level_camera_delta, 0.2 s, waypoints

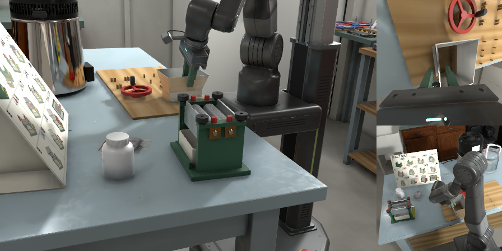R 8 342 1263, -14 93 34, -34 -37 86, 30. Base. Camera 1256, 1 36 93, 100 -3 0

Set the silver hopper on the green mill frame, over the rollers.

R500500500500500500470 B500500500
